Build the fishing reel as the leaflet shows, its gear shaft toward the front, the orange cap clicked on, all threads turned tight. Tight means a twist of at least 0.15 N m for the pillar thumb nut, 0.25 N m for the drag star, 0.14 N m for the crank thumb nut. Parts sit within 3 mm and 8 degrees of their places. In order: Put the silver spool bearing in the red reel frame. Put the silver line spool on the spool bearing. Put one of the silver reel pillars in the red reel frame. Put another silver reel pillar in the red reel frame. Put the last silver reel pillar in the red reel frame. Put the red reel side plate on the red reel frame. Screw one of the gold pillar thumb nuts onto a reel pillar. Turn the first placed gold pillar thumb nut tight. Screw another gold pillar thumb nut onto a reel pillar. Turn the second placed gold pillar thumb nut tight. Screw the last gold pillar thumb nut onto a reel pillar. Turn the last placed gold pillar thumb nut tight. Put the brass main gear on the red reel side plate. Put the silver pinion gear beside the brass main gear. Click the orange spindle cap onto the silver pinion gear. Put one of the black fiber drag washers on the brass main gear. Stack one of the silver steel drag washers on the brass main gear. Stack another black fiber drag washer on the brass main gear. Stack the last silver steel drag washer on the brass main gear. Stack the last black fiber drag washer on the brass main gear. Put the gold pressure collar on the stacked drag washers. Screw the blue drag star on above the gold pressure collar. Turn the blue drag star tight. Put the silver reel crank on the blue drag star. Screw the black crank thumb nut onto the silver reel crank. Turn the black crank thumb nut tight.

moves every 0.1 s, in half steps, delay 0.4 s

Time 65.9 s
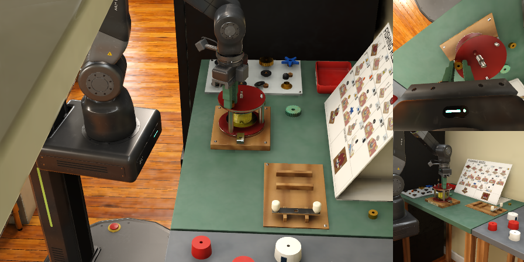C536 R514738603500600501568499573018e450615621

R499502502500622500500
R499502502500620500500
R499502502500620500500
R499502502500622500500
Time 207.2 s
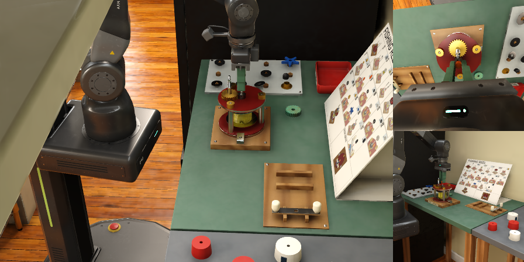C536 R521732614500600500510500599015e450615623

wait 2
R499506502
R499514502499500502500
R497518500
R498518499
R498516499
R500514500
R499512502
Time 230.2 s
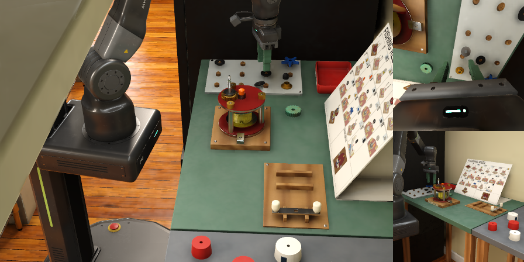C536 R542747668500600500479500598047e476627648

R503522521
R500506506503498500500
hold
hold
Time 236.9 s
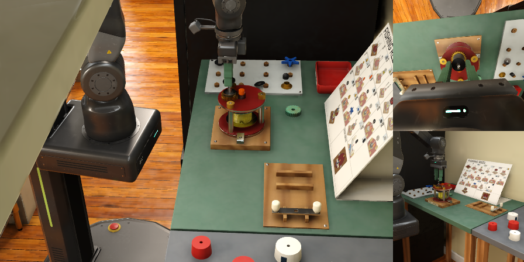C536 R513730615500600500510500599032e442613623

hold
R498500499500500500510
R498500499500500500507
hold
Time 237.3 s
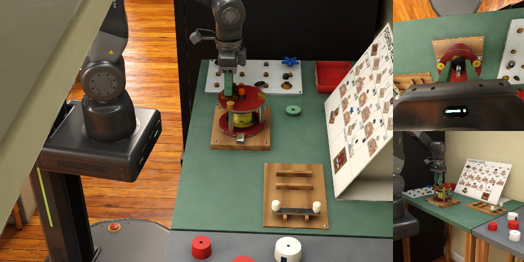C536 R513735615499600500510500599032e446614623

hold
hold
hold
hold
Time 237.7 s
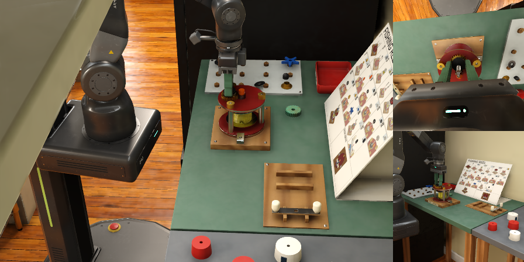C536 R513735615499600500510500599041e446614623

hold
R500500500
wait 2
R506478505500500500508
R516456512500502500500
R544454528500508494500
R570470545498514490500
R575494563498520487500
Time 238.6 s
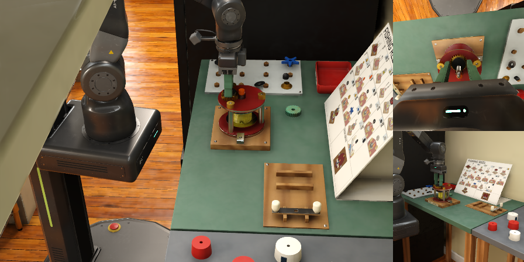C536 R513734615499600500510500599039e445614623

R566516574496522486500
R548534582498520487500
R534548586498516487500
R522556584499514489500
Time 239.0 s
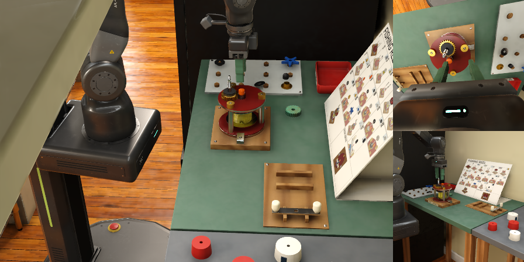C536 R526727624505600498520501598047e448614625

R515560583498514490500
R512560583498514490500
R510562583498514490500
R507564580498514490500
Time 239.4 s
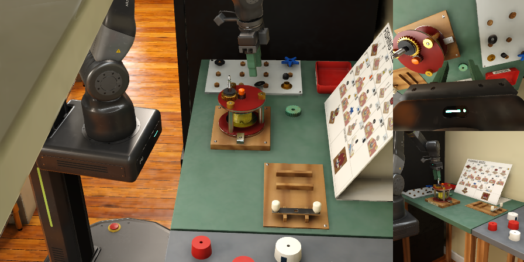C536 R534737642513599495532501595047e458617634

R508564576497512492500
R508556560498510493500
R507544541500510494500
R503524518501506496500
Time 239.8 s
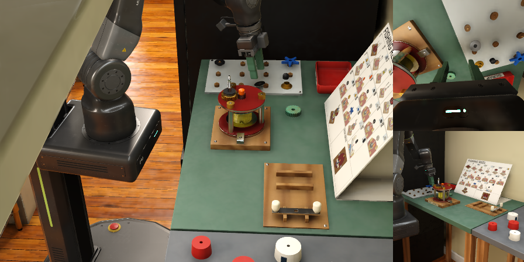C536 R536750660518598491542501591047e468623646

hold
hold
hold
hold
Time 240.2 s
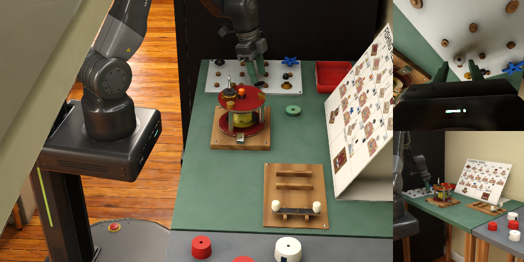C536 R538759670521597488548500588047e474629656

hold
hold
R498498496
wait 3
R501508498497500497500
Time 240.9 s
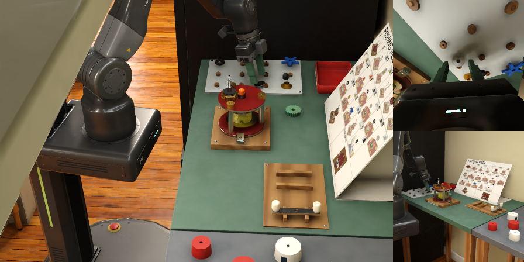C536 R538759669522597488548500588047e474629656

R503518497
R503522497497500497500
R501516496
R498508496
hold
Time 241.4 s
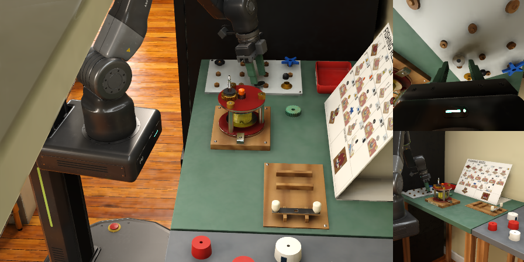C536 R538760669523597487548501588047e475630657

hold
hold
R500498500501500498460
R500498500501500498460
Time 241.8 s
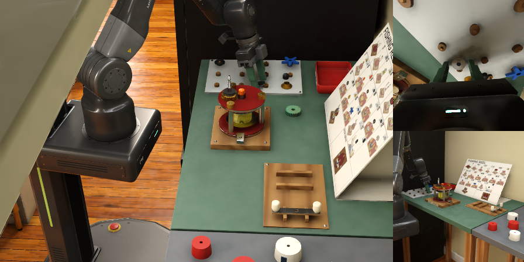C536 R538764669523596486548501588047e477631658

R498500499500500500460
hold
R498498499500500500468
hold
hold
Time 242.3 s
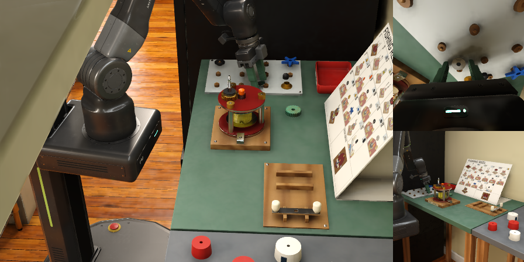C536 R539764669524596486548500588032e477631658

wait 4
R494474498
R487448494
R476424482502494504500
R471414466505490507500
R470412450505486510500
R470416437504484511500
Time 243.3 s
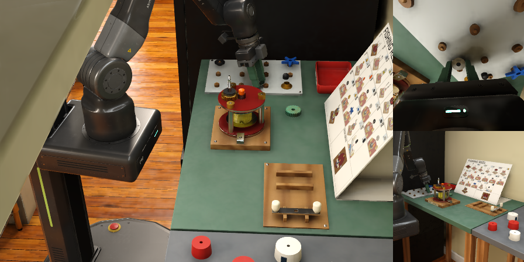C536 R538760669524596486548500588032e473628655

R470420431504484511500
R467424428504484511500
R464430423504484511500
R465436419504484511500
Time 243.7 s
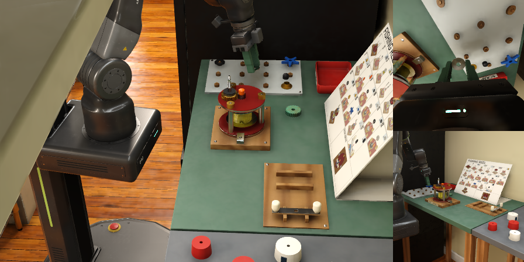C536 R532743661520598491541500591032e459619641

R463448412502482513500
R460462406501482514500
R458476402499484513500
R460488403501484511500
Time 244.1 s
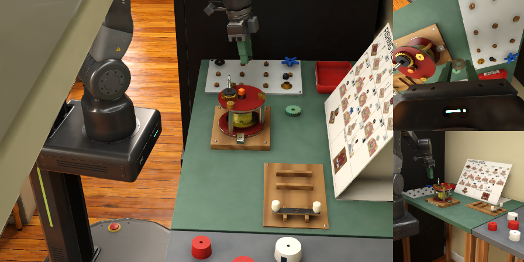C536 R526727645513599497529499596032e444614628

R465500419501486508500
R473508439501490508500
R485508468499494507500
R495504488
